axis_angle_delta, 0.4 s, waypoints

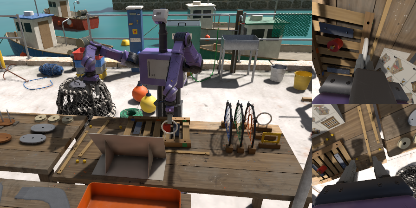R 487 -353 345, 0 0 -100, -1 -100 0, 50. L 458 160 194, 1 -1 -100, 98 21 0, 9. Base. Camera 1780 515 1033, -84 -28 -46, -31 95 -2

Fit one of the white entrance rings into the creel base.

right position: 0.0 0.0 0.0
left position: 0.0 -0.1 -0.6; rotation: 0.73 -0.69 -0.01 0.7; gripper: 0.0
base: 0.0 0.0 0.0
